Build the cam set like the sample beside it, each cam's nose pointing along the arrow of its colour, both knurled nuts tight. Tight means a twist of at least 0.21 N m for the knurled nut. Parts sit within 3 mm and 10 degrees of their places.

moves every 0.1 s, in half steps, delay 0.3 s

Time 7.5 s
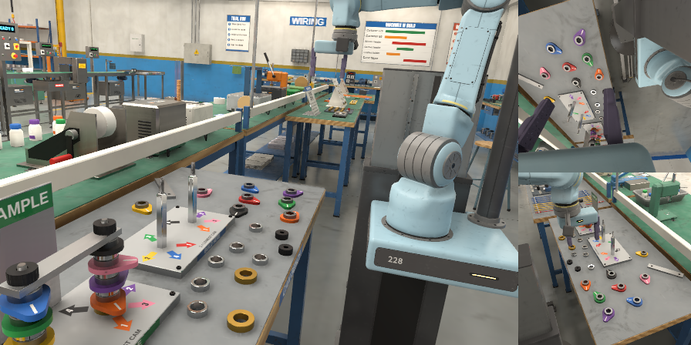C516 R558508535500600500596501472072e632455502

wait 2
R496498497
R489496492504500499500
R482492487506500497500
R476490483508502497500
R471488478510502497500
R464488471511500495500
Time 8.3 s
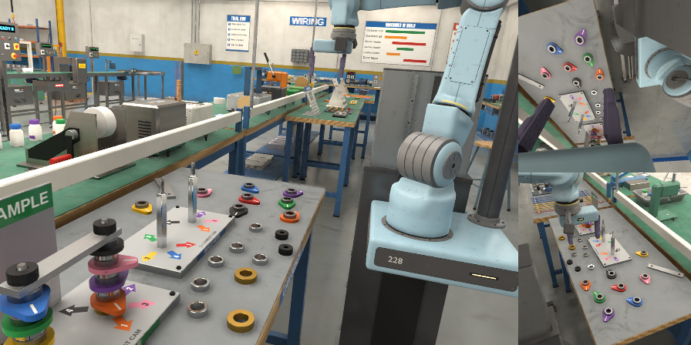C516 R557507534500600502596501472072e631455502

R456486466513500496500
R451488459515502496500
R448490453517502496500
R441492445519500496500
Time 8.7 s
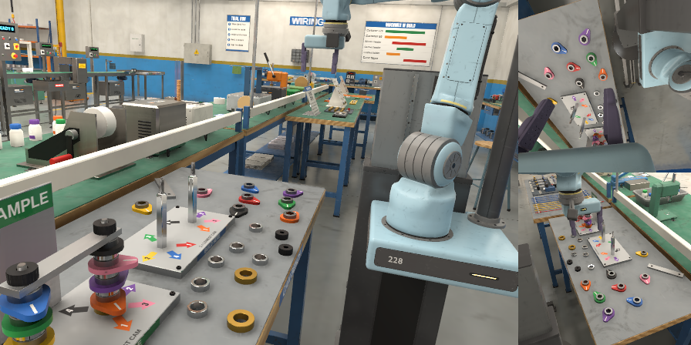C516 R549504528503599510596500471072e625452498

R436496437519498495500
R435502431519498495500
R434508424519498496500
R433514416521498497500
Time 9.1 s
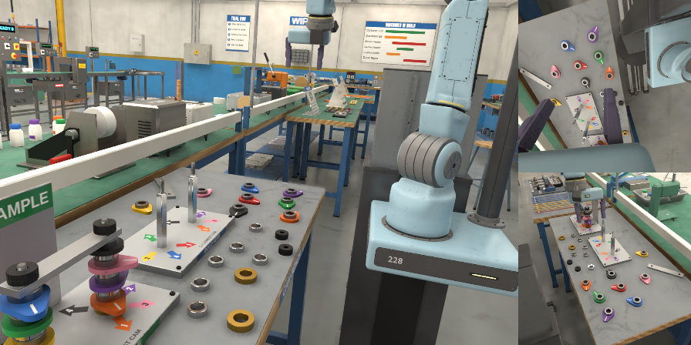C516 R539502519506598521595501470072e615449491

R433522412519498496500
R436530406518496498500
R440538405518496498500e431510442
R445546400516494498500e429514444
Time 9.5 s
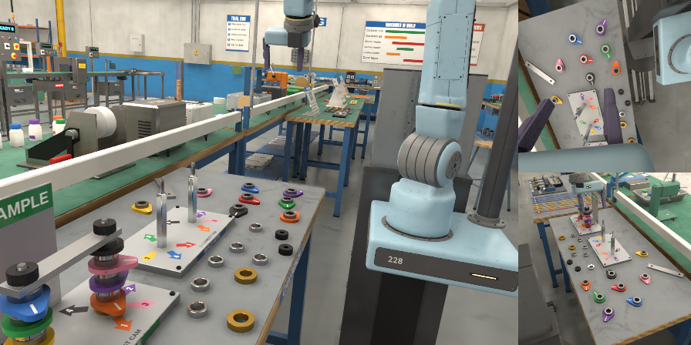C516 R522504500509592538596502472072e600447480

R447554400514494498500e429518442
R454560397514494498500e429524440
R463566400512494498500e435526443
R471570403510494497500e439530445
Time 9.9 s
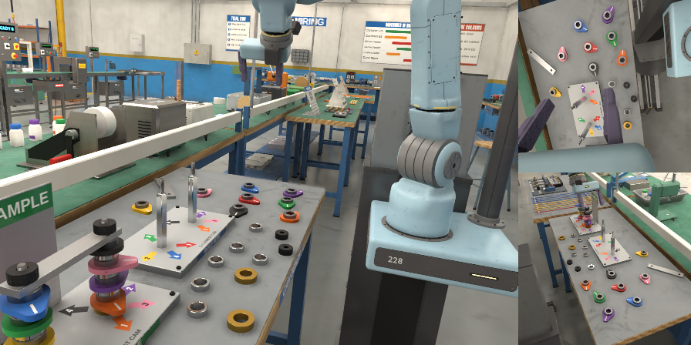C516 R509513479509586550597504476072e584449467

R478572406508494497500e445532448
R486572411506494497500e448534451
R493572416504494499500e454534453
R499574421504496499500e456536456
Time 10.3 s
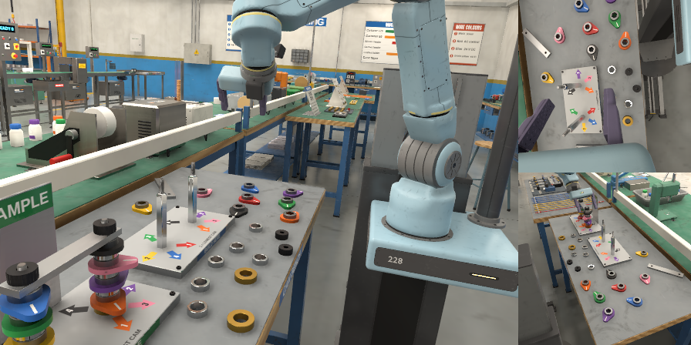C516 R502525459508582557598505480072e569455454

R504570428505496497500e459538458
R507566434503496496500e463536463
R510560443503496496500e468534467
R511554449e472530470
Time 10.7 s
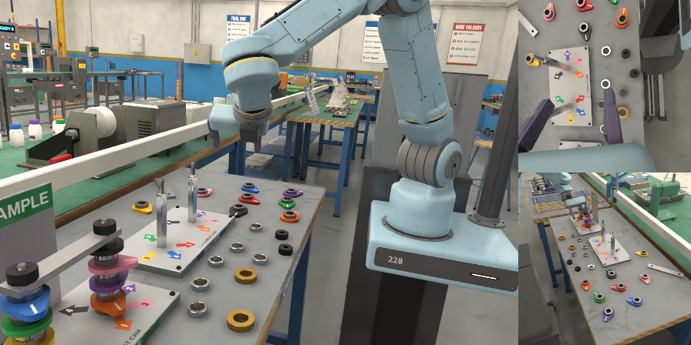C516 R500541440507579561599504484072e559463443

R512548457500498498500e477528475
R513542463500498498500e481524479
R510534471e484520484
R507526477500500498500e488516486
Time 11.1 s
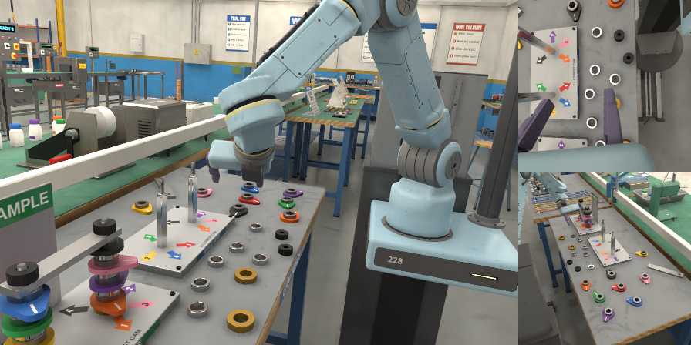C516 R502556426507577563599501487072e551470435

R506518485e493512491
R503508492e497506495
R502502498
hold
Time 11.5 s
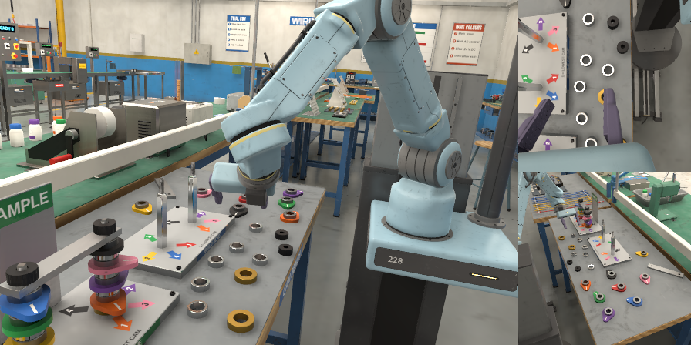C516 R504563420508577564599500488072e548475431

hold
R500504498500498500482
R500518486
R500538470500500502500
R499558447
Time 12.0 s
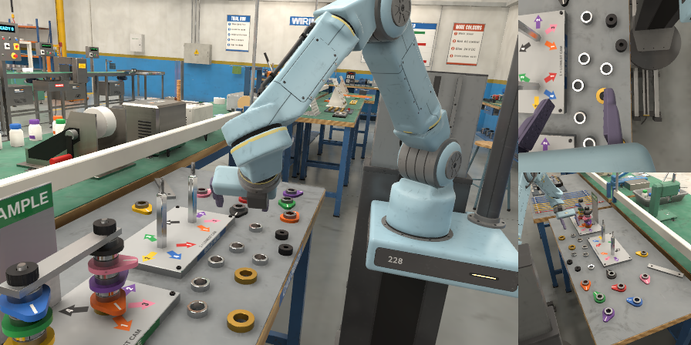C516 R504563419508577564599500488072e547476430

R500568427
R499568407
R499558401
R501550405
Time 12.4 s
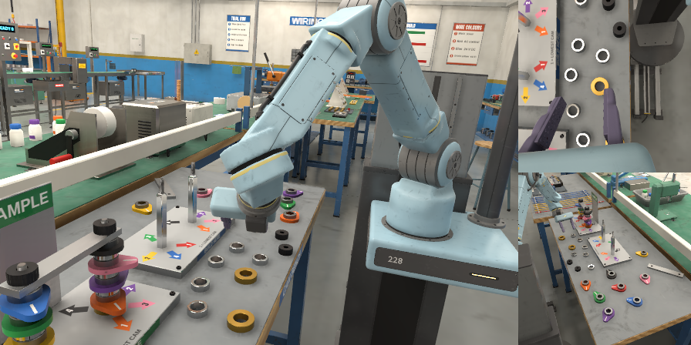C516 R504573411507577564599501488054e545481425

R501546417
R499540449
R499534476
R499520494
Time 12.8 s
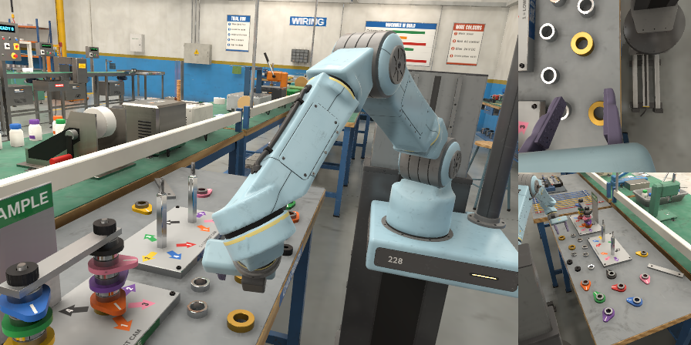C516 R504585390507577564599501488054e542498411

hold
R500500500500498500500
hold
R500502500
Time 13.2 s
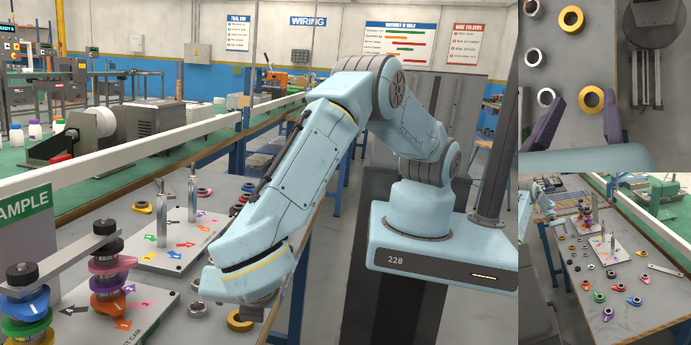C516 R504591385507577564599501488054e541507405

R500516502
R500528502
R500530500
R500524500500500500478e490516501
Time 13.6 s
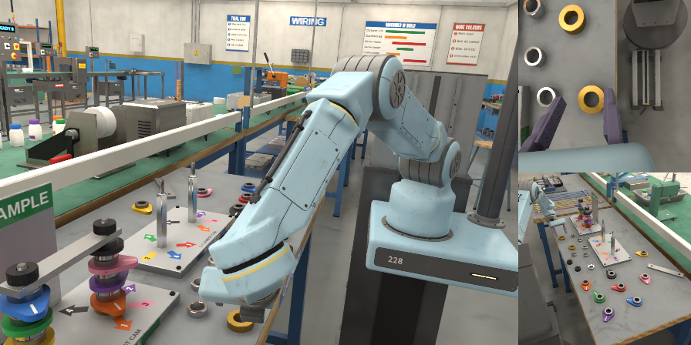C516 R504592385506577564599501489054e541507405

R500516500
R498508500
R500502500
hold
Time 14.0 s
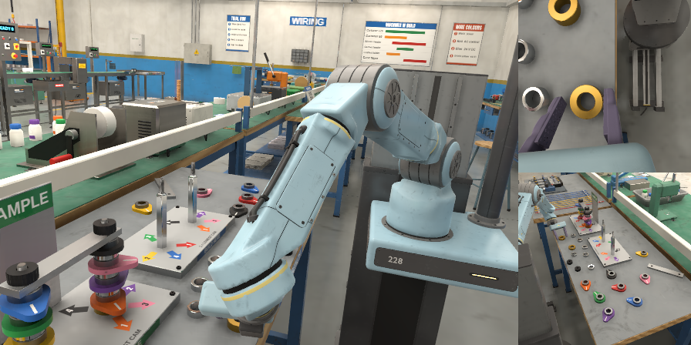C516 R504598385507577564599501489051e540511404

hold
hold
hold
R497478506
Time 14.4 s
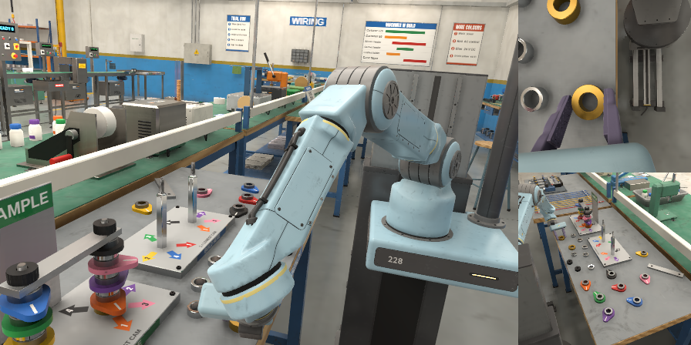C516 R504598385506577564599501489042e539511404

R490452513500498500500
R474430531500492500500
R457420551500488500500
R444420571500486500500
R437424580500486500500
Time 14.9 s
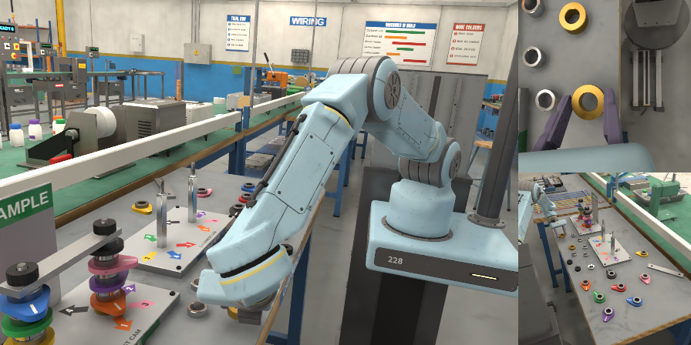C516 R503593386506577564599501490042e540508406

R432432582500486500500
R430434585500484500500
R432440584500484500500
R430442585500486502500e488466557
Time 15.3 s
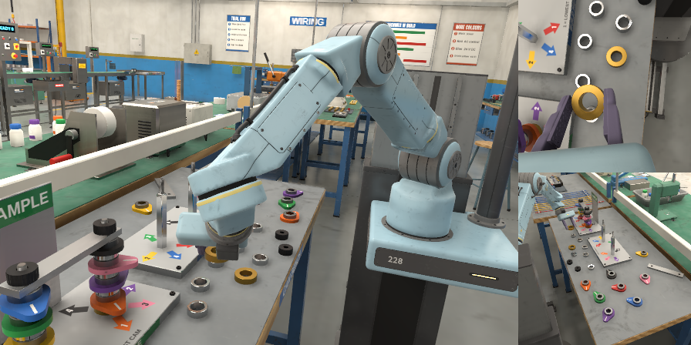C516 R490575402499577564600500501042e540495416

R427444591500486502500e486470561
R429450589500486500500
R434460582500486500500
R440472572500488502500
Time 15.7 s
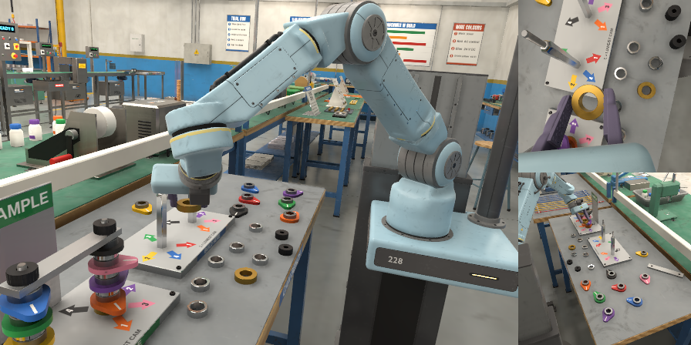C516 R475561421492577564599501512042e538486428

R456486553502490500500
R471494534502494500500
R486498514
R495500505
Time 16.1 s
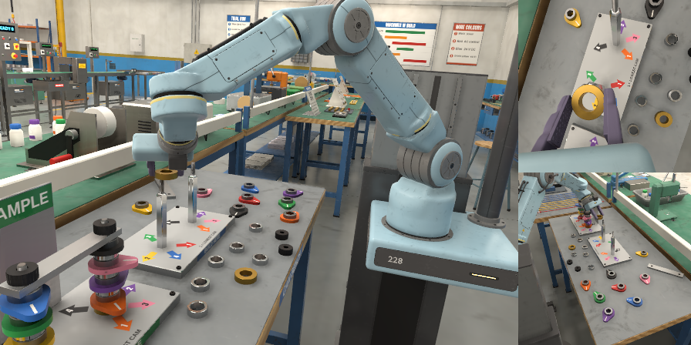C516 R461554438486577563598501522042e535482439

hold
hold
R504518501498500500500
R506538501
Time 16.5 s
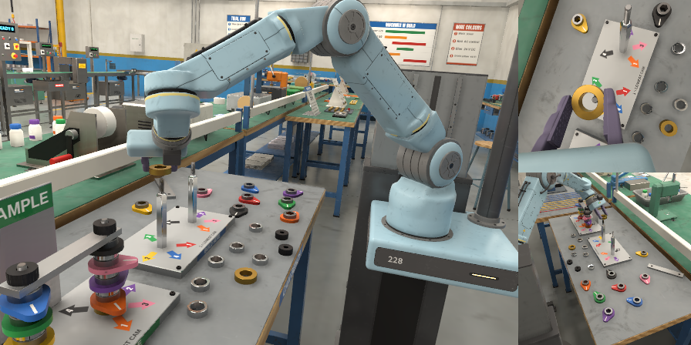C516 R458553441485576563597501523042e533483441

R504546503498500500500
R502542500
R500534500
R500528498
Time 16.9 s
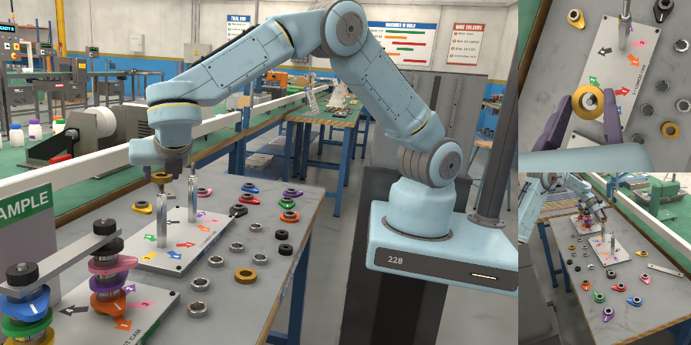C516 R459558442485577562597500523042e532484441

R500524500
R500528500
R500550500
R502570502e474534498
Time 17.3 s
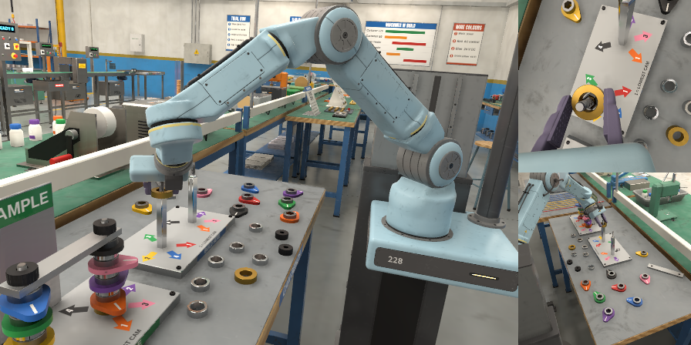C516 R459566442485577562597501523042e530486440

R500578502
R502576502
R502568500
R502556500
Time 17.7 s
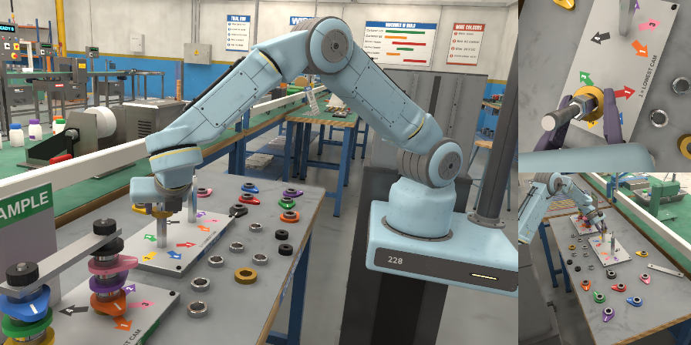C516 R459578442484577562597501524040e527491440

R502540500
R504524503500500500514
R506510503
hold
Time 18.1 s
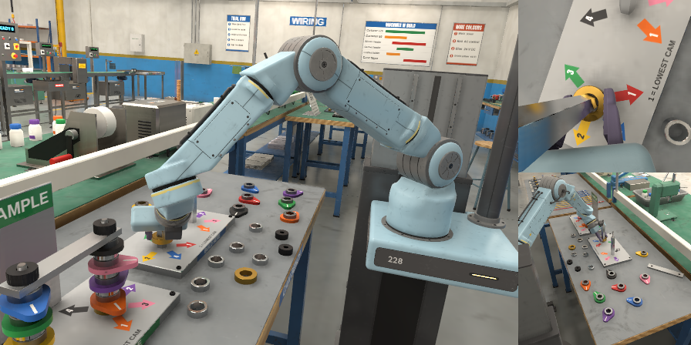C516 R459592442484577561597501524040e522499438

R502500500
hold
hold
hold
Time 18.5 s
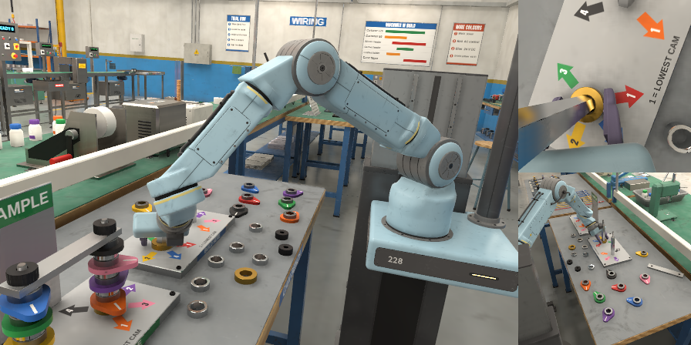C516 R459594442484577561597501524054e521501437

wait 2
R504484484500498500500
R515466468500496500500
R539456453502494500500
R562456446502492500500
R586470447500490500500e551446483
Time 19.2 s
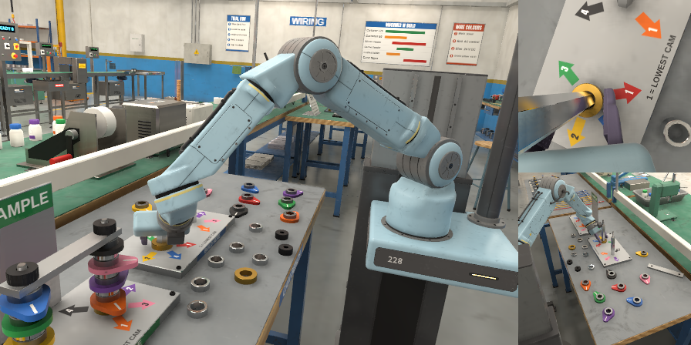C516 R460592440484577561597501525054e522500437

R600488459500490500500e550450487
R610502467502490500500e551456481
R609510469502490500500
R596516475500490498500
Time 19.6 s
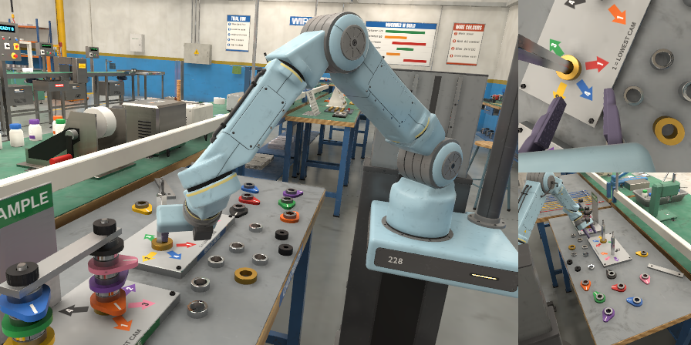C516 R476584429479577560595501531054e531490432

R581520481500492498500
R556526486
R527526492500498500500
R510518497500498500500
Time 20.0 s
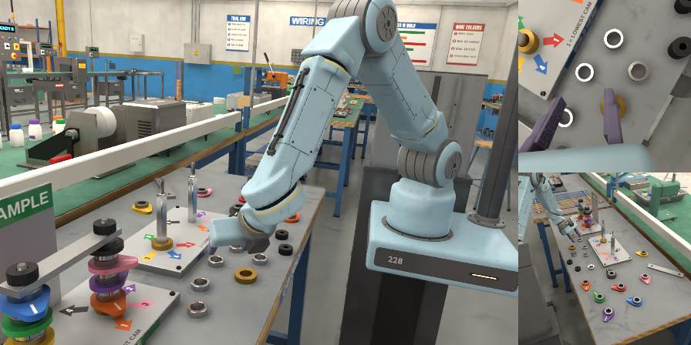C516 R498587423475577559592501538054e542482428

hold
hold
hold
hold
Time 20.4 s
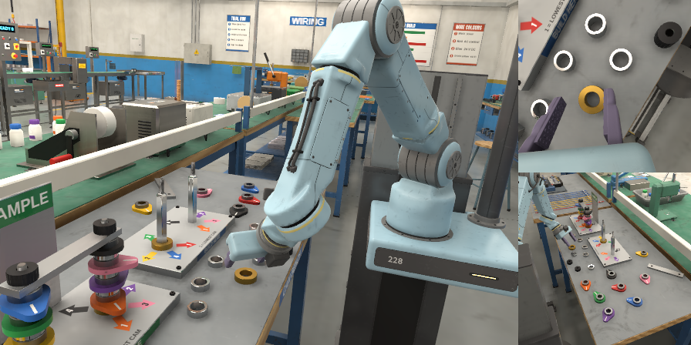C516 R504591421473577559592501540054e544483424

R500514500
R500530500
R500532500
R500524502500500500478
R500514500
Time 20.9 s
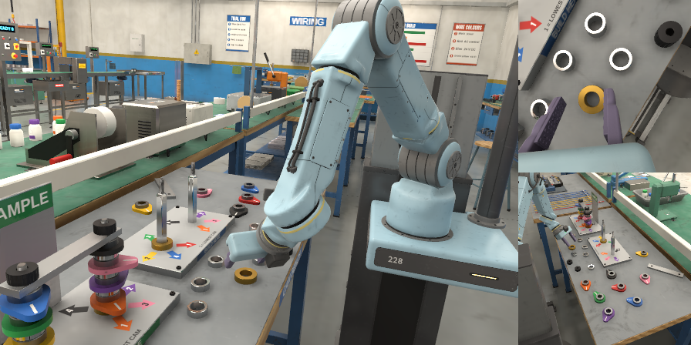C516 R504592421474577559592501540054e543484423

R498508500
R500502500
hold
hold
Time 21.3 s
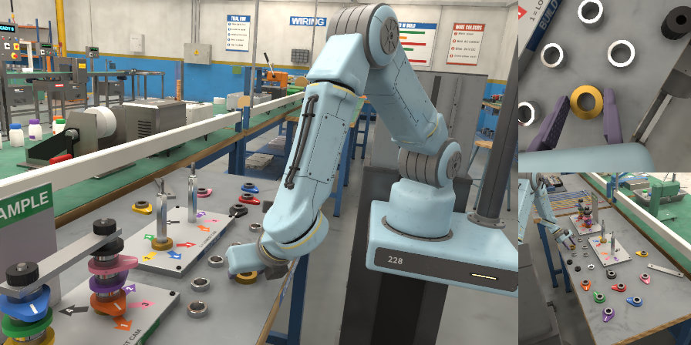C516 R504598421474577559592501540043e541488421

R497480504
R492456511500498500500
R482432532500496500500e516450547
R469420550500494500500e516444561
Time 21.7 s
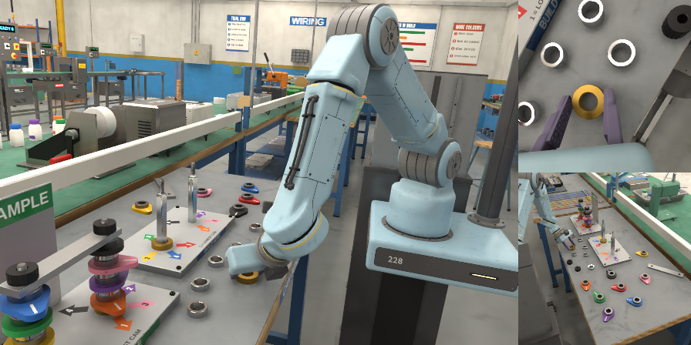C516 R504598421474577559592501540043e541488421

R457418567500494500500
R452426574500494500500
R446432582500492500500
R444436585500492500500
